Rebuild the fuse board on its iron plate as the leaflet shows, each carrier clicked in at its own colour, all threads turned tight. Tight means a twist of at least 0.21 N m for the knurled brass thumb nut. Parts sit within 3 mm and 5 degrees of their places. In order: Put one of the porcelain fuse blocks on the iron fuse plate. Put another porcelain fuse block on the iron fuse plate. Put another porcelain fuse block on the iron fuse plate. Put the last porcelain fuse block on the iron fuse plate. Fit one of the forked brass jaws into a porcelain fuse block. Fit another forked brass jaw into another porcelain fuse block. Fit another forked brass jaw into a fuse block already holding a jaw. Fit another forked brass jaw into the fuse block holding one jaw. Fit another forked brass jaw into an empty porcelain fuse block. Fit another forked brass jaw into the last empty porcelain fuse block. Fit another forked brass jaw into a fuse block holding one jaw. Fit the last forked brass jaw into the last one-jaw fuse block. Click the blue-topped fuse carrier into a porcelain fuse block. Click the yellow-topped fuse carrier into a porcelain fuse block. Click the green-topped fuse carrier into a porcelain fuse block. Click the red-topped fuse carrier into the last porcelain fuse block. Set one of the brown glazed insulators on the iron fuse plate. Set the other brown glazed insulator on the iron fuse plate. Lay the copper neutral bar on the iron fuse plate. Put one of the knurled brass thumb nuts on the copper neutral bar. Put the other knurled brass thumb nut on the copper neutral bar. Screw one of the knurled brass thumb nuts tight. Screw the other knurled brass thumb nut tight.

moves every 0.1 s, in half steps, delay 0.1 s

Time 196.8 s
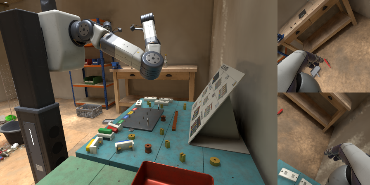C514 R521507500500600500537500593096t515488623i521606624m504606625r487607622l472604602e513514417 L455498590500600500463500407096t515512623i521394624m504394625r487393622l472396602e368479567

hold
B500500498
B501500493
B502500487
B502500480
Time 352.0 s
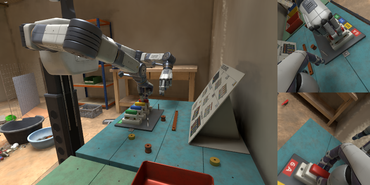C514 R505567461502600504538496593012t515533623i524560625m506561624r490543556l478542551e459489370 L538561485500600500537500593096t515512623i523398626m506394625r490460566l479461560e501508570

hold
R500494500
hold
hold
hold
R500494500
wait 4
Rt502513496i499492497m500494497 Lt500488502i501504500m500507500
Rt500504499i500498499m500498499 Lt500483502i501509500m500512500
Rt500499500i500501500m500501500 Lm500512500
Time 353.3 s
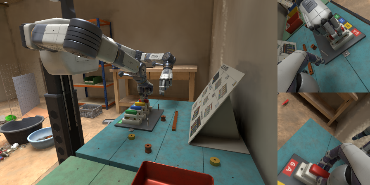C514 R505567461502600504538496593013t515533624i524560625m506561625r490543556l478542551e459489370 L538561485500600500537500593090t515506624i523403627m506398625r490460566l479461560e501508570

R500496500t500497500i500504500m500503500 Lt500490499i500504498m500512500
Rt500495500i500507500m500506500r500500501 Lt500491499i500507499m500512500
R500500500t500491500i500510500m500509500r500499502l500500503 Lt500489500i500510500m500512500
R500490500t500493500i500507500r500498506l501498505 Lt500488500i500512500m500512500
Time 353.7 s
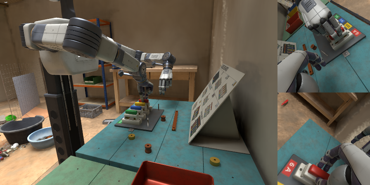C514 R505566461502600504538495593023t515528624i524566625m506566625r490543556l478542551e459489369 L538561485500600500537500593062t515490624i524412626m506415625r490460566l479461560e501508570

R498476498r500499504l501497506 L500500498t500489500i500511500m500512500
R498464488r500499506l500499503 L497500486i500511500m500505500
R499460474r500499505l500500502e487470480 L495500468t500498500i500506500m500505500
R500470448l500500502 L487500434t500502500i500501500m500501500
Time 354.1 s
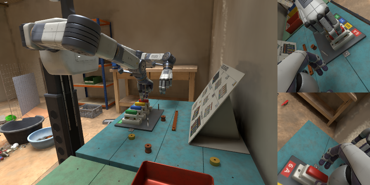C514 R505559458502600504537496593034t515523624i524571625m506572625r490540564l478540557e457485367 L537561482500600500537500593037t515479624i524427626m506427625r490460566l479461560e502509568

R501488420498500500500 L484500407t501493499i500504499m500505499r500500499l500500499
R500500392r500500501 L479500381t500498500i500502500m501501500r500500499l501500500
R499500376498500502500l500499501 L477500367t501492499i499505499m500504499l500500499
R499502366e424512439 L474508361t500502500i500499500m500499500r500500501l500500501
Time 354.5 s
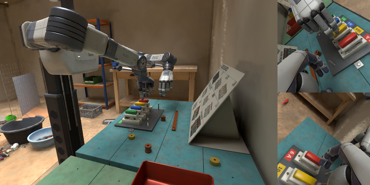C514 R505558441502600503538497593034t515522624i524571625m506572625r490540566l478540559e446485355 L534561463500600500537500593031t515476624i524430625m506430625r490460566l479461559e508514552

R499500366e426508447 L475516363
R499500366e428510455 L477536375m500498501
R499502368498500500500l501500500e437510464 L480548391
R501504368e445508472 L485544423
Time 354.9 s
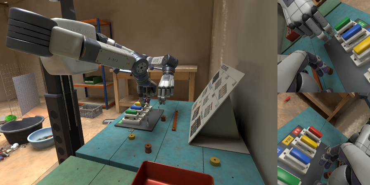C514 R505558414502600503538497593034t515522624i524571625m506572625r490540566l478539559e431487345 L530566436500600501537499593033t515477624i524429625m506429625r490460567l478461560e511518530

R501506368496498502500e455510480 L490532452
R499520368e463514485 L497518480
R499534370e472520491
R499552382e486526499
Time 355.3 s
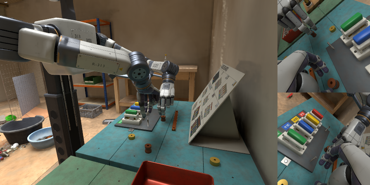C514 R505560386501600501537499593034t515522624i524571625m506572625r490540566l479539559e423491342 L528572427500600501537500593034t515477624i524429625m506429625r490460567l478461560e510520524

R500558400498500500500e498528504
R501548428 L500500500
R500530454
R501514480
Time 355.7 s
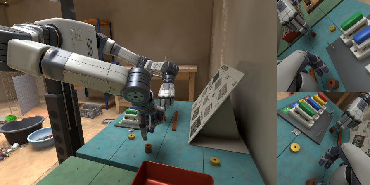C514 R505571368501600501537499593034t515522624i524571625m506572625r490540566l479539559e423496343 L528572427500600500537500593034t515477624i524429625m506429625r490460567l478461560e510520524

hold
hold
hold
R500500500 L500506500
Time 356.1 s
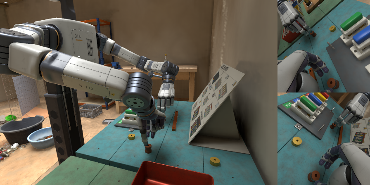C514 R505572366501600500537499593034t515522624i524571625m506572625r490540566l479539559e423496343 L528572427500600500537500593034t515477624i524429625m506429625r490460567l478461560e510520524

L500514498
L500526498
L500534498
L500532500
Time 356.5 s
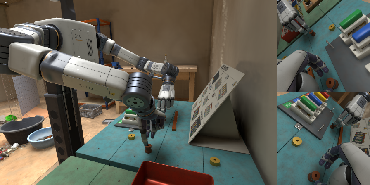C514 R505572366501600500537500593034t515522624i524571625m506572625r490540566l479539559e423496343 L528576427500600500537500593034t515477624i524429625m506429625r490460567l478461560e509522523

L500522500
hold
hold
hold
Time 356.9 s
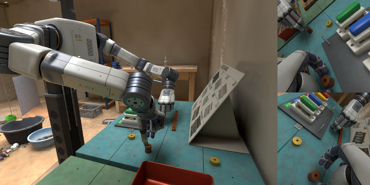C514 R505572366501600500537500593034t515522624i524571625m506572625r490540566l479539559e423496343 L528579427500600500537500593034t515477624i524429625m506429625r490460567l478461560e508523523

hold
L500500500t500496501i500504501m500505500
hold
Lt500495500i500505500m500505500
Lt500494500i500508500m500505500
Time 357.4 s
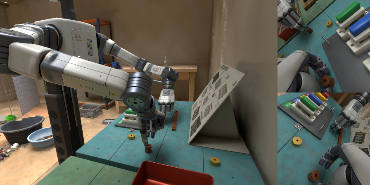C514 R505572366501600500537500593034t515522624i524571625m506572625r490540566l479539559e423496343 L528579427500600500537500593025t515474625i524433626m506434625r490460567l478461560e508523523

Lt500495500m500505500
Lt500496500i500507500m500505500
Lt500500499i500502499m500506500
L500498500t500494498i499505498m500502498r500500499l501500499
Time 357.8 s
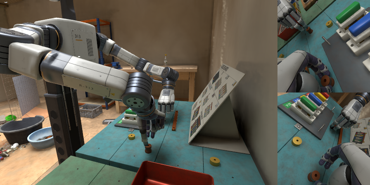C514 R505572366501600500537500593034t515522624i524571625m506572625r490540566l479539559e423496343 L528579427500600500537500593018t515471625i524439626m506439626r490460567l478461560e508523523

L500488500t501487496i499507497m500503497r500500497l501500498
L500472504t501484496m500503497l501500497
L499448518t502486496m500504498r500500497
L497430536i498507498m500505498r500500497l501500497e516468545
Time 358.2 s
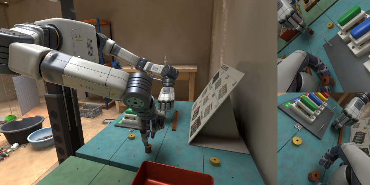C514 R505572366501600500537500593034t515522624i524571625m506572625r490540566l479539559e423496343 L528573428500600500537500593015t515469624i525439625m506438625r490460564l479461557e509522525

L497434566m500506498r500500497
L496450590t502487496i498508498r500500497l500500498
L492474600t502485496i498510497m500507498r500500497l500500498
L492492590t502483495i498511497m500508497l500500498
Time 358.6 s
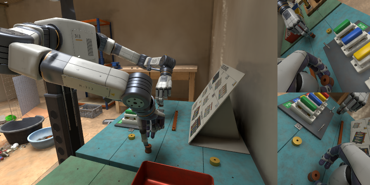C514 R505572366501600500537500593034t515522624i524571625m506572625r490540566l479539559e423496343 L527563445501600500536500593015t515469624i524439626m506438625r490460560l479461554e510517542

L495504568r500499497l500499498
L496510542
L499508520l500499499
Lr499499499l500499499
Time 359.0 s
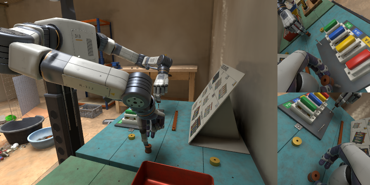C514 R505572366501600500537500593034t515522624i524571625m506572625r490540566l479539559e423496343 L526564455500600500537500593015t515469624i524439626m507439625r490459557l479460552e507516551

hold
hold
R500506500 L502502500500500506500r500499499l500499499
R500514500 L502506500500500512500
R500526500 L502508500
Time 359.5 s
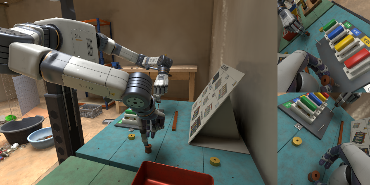C514 R505572366501600500537500593034t515522624i524571625m506572625r490540566l479539559e423496343 L526564455497600500536501593015t515469624i524439626m507439625r490458556l478459551e507517551

R500534500500500502500 L502508500
R500532500 L500512502
R500520500 L500518502
R500510500 L500524500
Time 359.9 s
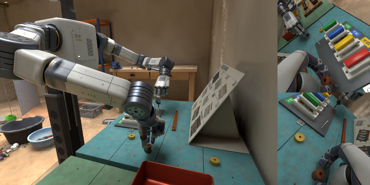C514 R505578366500600500537500593034t515522624i524571625m506572625r490540566l479539559e424500345 L526567455495600500537502593015t515469624i524439626m507439625r490458556l478458551e506518550

L500528500
L500532500
L500530500
L500526500
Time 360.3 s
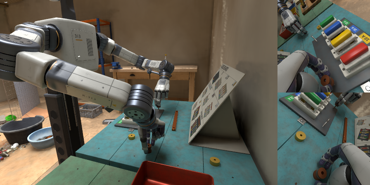C514 R505579366500600500537500593034t515522624i524571625m506572625r490540566l479539559e425500345 L526573455495600500537502593015t515469624i524439626m507439625r490458556l478458551e505520549

L498522500
L498514500
L500508500
hold
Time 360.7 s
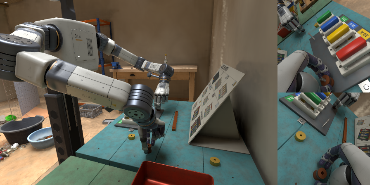C514 R505579366500600500537500593034t515522624i524571625m506572625r490540566l479539559e425500345 L526576455495600500537502593015t515469624i524439626m507439625r490458556l478458551e505522549

hold
hold
Rt500504500i500495500m501496500 Lt502491498i499505499m500504499
Lt500501500i500501500m500501500
Ri500495500m500496500 Lt500502500i500498500m500498500
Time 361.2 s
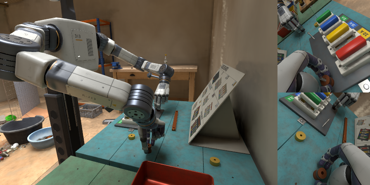C514 R505579366500600500537500593028t515525624i524568625m507569625r490540566l479539559e425500345 L526577455495600500537502593016t515470624i524439626m507438625r490458556l478458551e505522549

Rt500503500i500495500m500496500 Lt500504500i500496500m500496500
Ri500495500m500496500 Lt500508500i500488499m500490500r500501502l500501501
Rt500503500i500495500m500496500 L500498500t500508500i499489499m500491500r500503503l501503503e504492502
Rt500503500i500495500m500496500 L500488500t500504500i499494499m500495500r500501506l501502505
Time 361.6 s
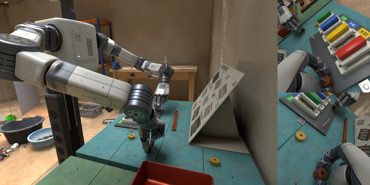C514 R505579366500600500537500593020t515528624i524562625m506564625r490540566l479539559e425500345 L526577455495600500537502593033t515477625i524429626m507430625r490459558l478460552e505521549

R500498500t500503500i500495500m500496500 L500472500500498500500r500500504
R500488500t500499500i499500499m500495500 L500448500500488500500t500499500i500501500r500500503l500500502
R500472504t501504499i499497499m500499499 L502430502500474498500i500501500r500500502l500500502
R501446518t501511497i499495498m500497498r500500498l500500498e492468488 L502434504500452496500r500500502
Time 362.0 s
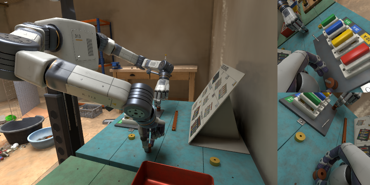C514 R505575367500600500537500593018t515527624i524560625m507561625r490540566l479539559e424499344 L526565455496600500524501597034t515478624i524428625m507428625r490460563l478461557e506517552

R501428538t502517495i499493498m499496497r500500497e491458486 L502454506502432496500r500500502
R505432568t501515496i499493498m499495498l501500497e500462492 L502476508502422496500r500500502l500500502
R508448596i498492498m499494498r500500497e510472500 L502490508502422496500r500500502
R509472616m500494498r500500497l501501497e524480507 L502500504500440498500
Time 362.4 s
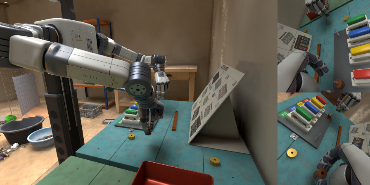C514 R506563382500600500537500593016t514530624i524560626m506561625r491540562l479539556e424491343 L527561457499600500472500596034t515478624i524428625m507428625r490460565l478461559e504514560

R509488624 L502502502500460498500r500500501l501500501
R507498616r500500497l500500498
R506502600i499492497l500500498 L500500500500494500500
R505508572r499500497l500500498
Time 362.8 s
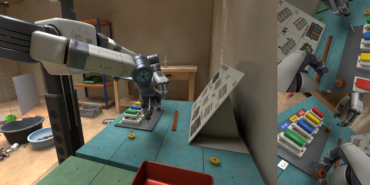C514 R507562402500600500537500593016t514530624i524560626m506561625r491540559l479540553e431490346 L527561457500600500461500592034t515478624i524428625m507428625r490460566l479461559e503516561

R504512546
R501510522
Rr500501499l500501499
hold
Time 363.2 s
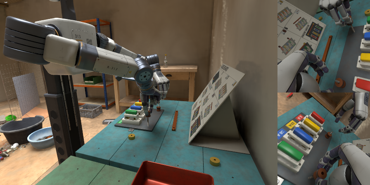C514 R507564409500600500537500593015t514530624i524559625m506561625r490540557l479540552e434491348 L527561457500600500461500592034t515478624i524428625m507428625r490460566l479461559e503516561

hold
R502502500506500502500r500502499l500501499
R502506498510500504500
R500508498
R500508500502500502500e502502502
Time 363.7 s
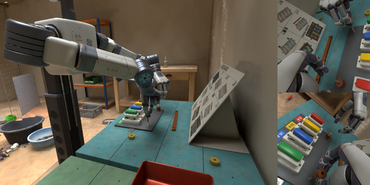C514 R507565409498600504537497593015t514530624i524559625m506561625r490542556l478542551e433493348 L527561457500600500461500592034t515478624i524428625m507428625r490460566l479461559e503516561

R500512500e508496504
R500516500e506502504
R500524500
R500528500
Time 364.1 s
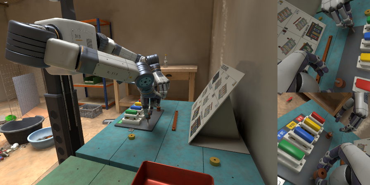C514 R507568409498600505537497593015t514530624i524559625m506561625r490542556l478542551e434494348 L527561457500600500461500592034t515478624i524428625m507428625r490460566l479461559e503516561

R500532500
R500532500
R500526500
R500520500
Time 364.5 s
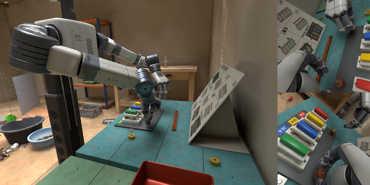C514 R507574409498600505537497593015t514530624i524559625m506561625r490542556l478542551e435498350 L527561457500600500461500592034t515478624i524428625m507428625r490460566l479461559e503516561

R500514500
R500510500
hold
hold
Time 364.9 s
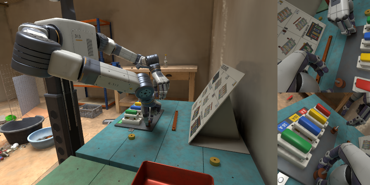C514 R507577409498600505537497593015t514530624i524559625m506561625r490542556l478542551e435499350 L527561457500600500461500592034t515478624i524428625m507428625r490460566l479461559e503516561

hold
Rt501507499i499496499m500497499 Lt500498500i500501500m500501500
Rt501500500i500499500m500499500 L500500500500498500500t500492499i500503500m500504499r500500499l500500499
Rt500498500i500502500m500502500 Lt500497500i500501500m500501500r499500500l500500501
Rt500496500i500504500m500504500 L500500500500500500500t500492498i500504499m500504499r500500499l500500499
Rt500490500i501514500m500511500r500499502l500499501 Lt500499500i500501500m500501500r500500501l500500501
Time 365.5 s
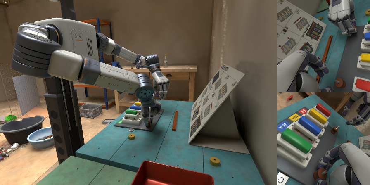C514 R507577409498600505537497593020t514527624i524561626m506563625r490542556l478542551e435499350 L527561457500600500460500592026t515472624i524431625m507431625r490460566l479461559e503516561

R500498500t501491500i500513500m500510500r500497503l501498505 L502500498502498500500t500493498i500504499m500504499r500500498l500500498
R500486500t501496500i499508500r500499506l500499504 L506500490500492500500t500501500i500499500m499500500r500500501l500500501
R500470498r500499504l500499503 L511500478500484500500t500495499i500503500m500503500r500500499l500500499
R492452490500504500500r500500503l500499504 L522502457500468500500t500506502i500500501m500499501r500500501l500500501
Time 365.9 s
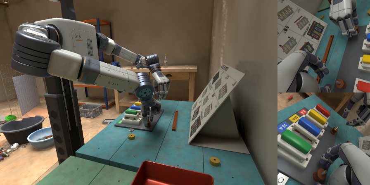C514 R507574409498600504537497593038t515520624i524573626m506573625r490540562l478540555e434498349 L528561455500600500455500589020t515469623i524433625m506434624r490460566l478461559e503517558

R481442479498510500500r500500502l501499504e469456473 L533508435500450500500
R462460457498520498500r500500502e442458462 L543524414500432500500
R444488438496528498500r500500502e422468459 L548538402502422498500t500502500
R431520429496532498500r500500502l500500501e408484462 L544548406502426498500
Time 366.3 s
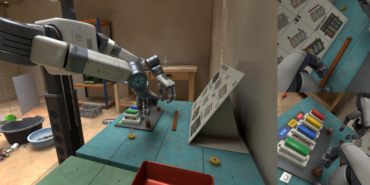C514 R500567401499600503548498587038t515520624i523573626m506573625r490540564l479539559e423490342 L537565440499600500422499562026t515474625i524433625m506433625r490460566l478461560e505526537

R435536430496530498500e417492471 L539550418500438498500
R450540448496524500500r500500501 L528542445500456498500
R469530467498516500500 L517528467500472498500
R485516487 L510514488500486498500
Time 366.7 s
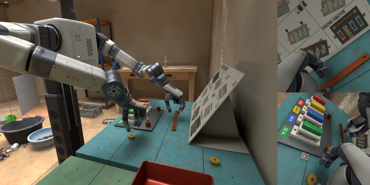C514 R490573389500600500563500578038t515520624i523573626m506573625r490540565l479539559e410489338 L543573427499600500405499533026t515474624i524433625m506433625r490460566l478461560e503530517

L504506496
R500500500
hold
hold
L500506500
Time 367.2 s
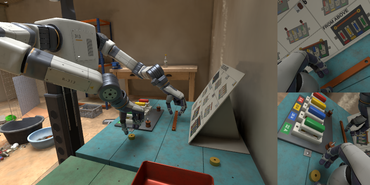C514 R489574389500600500564500577038t515520624i523573626m506573625r490540566l479539559e409490338 L543574426500600500405500531026t515474624i524433625m506433625r490460566l478461560e503531516

L500516500
L500528500
L500534500
L500530500
